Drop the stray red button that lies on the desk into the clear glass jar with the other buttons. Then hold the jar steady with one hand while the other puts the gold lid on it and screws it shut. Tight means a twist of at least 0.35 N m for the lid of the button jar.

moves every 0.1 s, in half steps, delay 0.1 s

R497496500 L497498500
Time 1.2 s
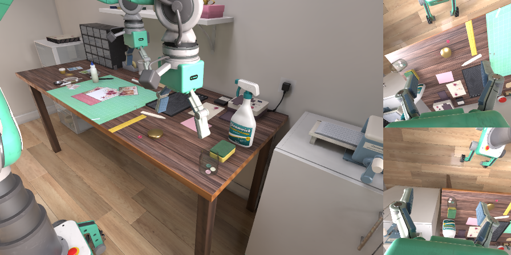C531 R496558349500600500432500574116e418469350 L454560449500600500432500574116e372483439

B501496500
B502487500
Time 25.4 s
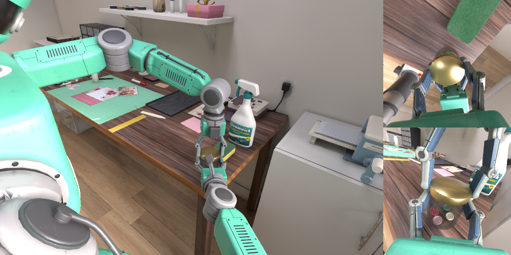C531 R519623398496512599600499504067e536605262 L519615397499600501599501487067e442540427

L500500500498592499500e498516503
L498500499498574499500
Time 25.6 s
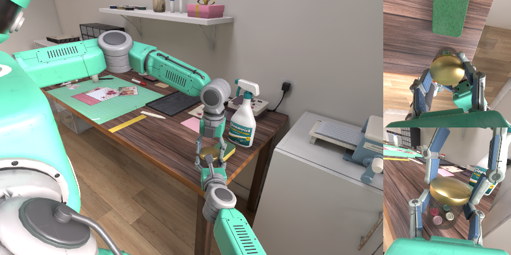C531 R519623398496513599600499504067e536605262 L519615397499600500592501460067e442540427

L497500500498558499500
L497500500498534496500
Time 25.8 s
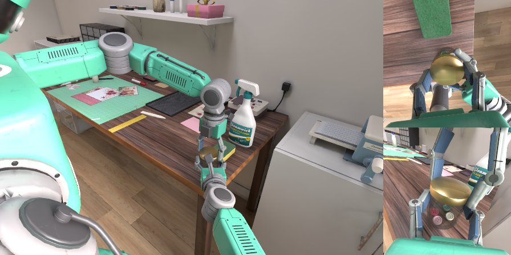C531 R519623398498513599600499502067e535606262 L519615397499600500576501434067e442541427

L497498500500518497500
hold
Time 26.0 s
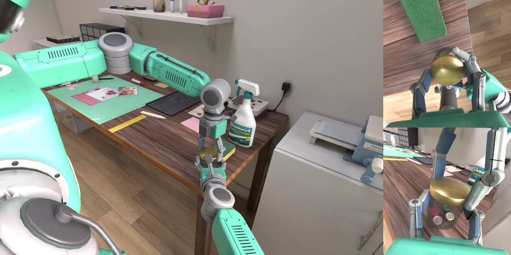C531 R519623398498513599600499502067e535606262 L519615398500600500570500429067e442541428

L497498498500506500500
R497496500500496500534 L497498498500506500527
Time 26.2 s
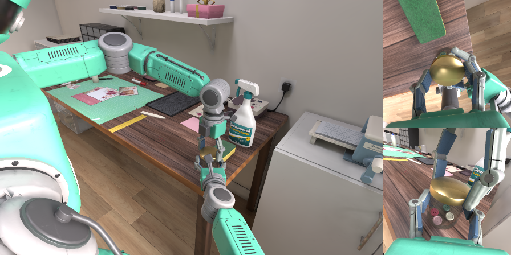C531 R519623398498512599600500502067e535606262 L519615398500600500569500428067e442541427

hold
hold
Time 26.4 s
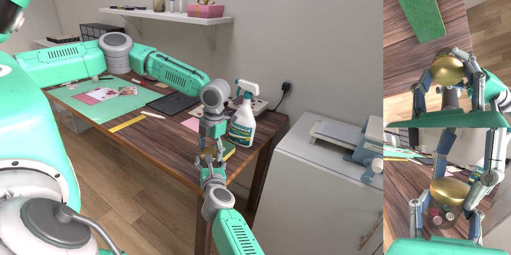C531 R519623398498512599600500502067e535606262 L519615398500600500569500428067e442541427

hold
R498498499500496500500
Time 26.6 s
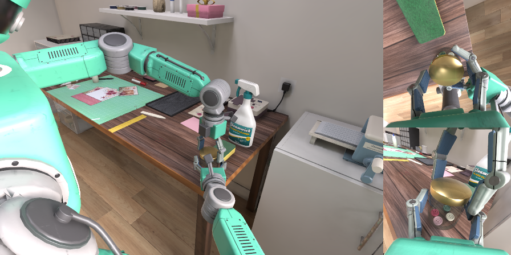C531 R519623398497512599600500503099e536605262 L519615397500600500568500426094e442541427

hold
hold
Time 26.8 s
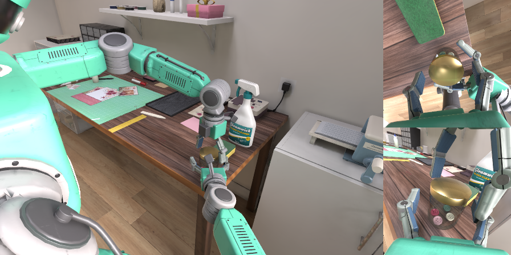C531 R519623398495512599600500505101e536605262 L519615397500600500567500426094e442541427

R499498502
hold
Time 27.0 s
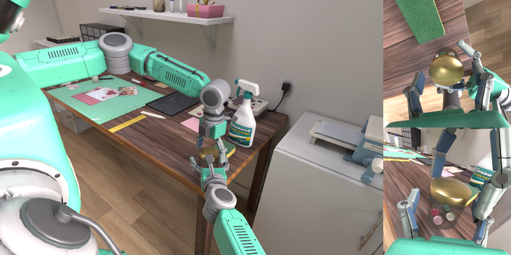C531 R519623398495512599600500505101e536605262 L519615397500600500567500426094e442541427

hold
hold
R499490479 L497472500e501500498
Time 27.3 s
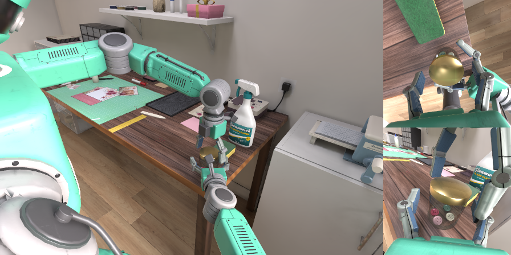C531 R519623398495512599600500505101e536605262 L519615397500600500567500426094e442541427

R501486454 L497446500
R501482432 L497420500
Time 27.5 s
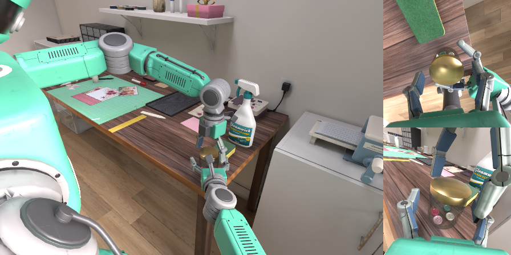C531 R519623395495512599600500505101e536604257 L519612398500600500567500426094e441539428

R500480420 L496410499
R502480427 L497416500
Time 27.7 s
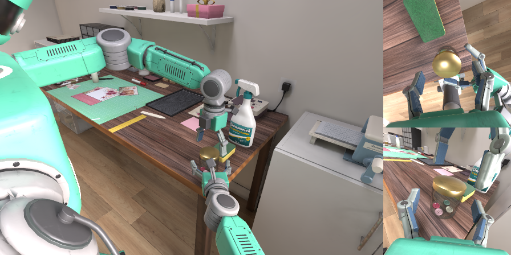C531 R520621387496512599600500505101e535602248 L519603397500600500567500426094e440534428

R501484444 L497434500e498478493
R499488463 L497456500
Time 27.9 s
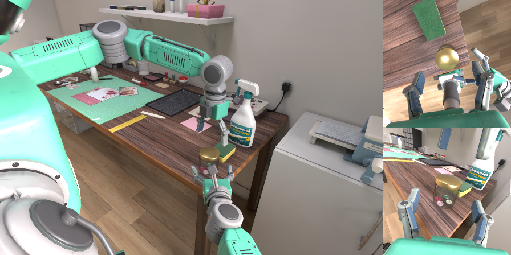C531 R520620381496512599600500504101e535600245 L519597397500600500567500426094e440531427

R499492479 L496474502
R499494492 L497486500
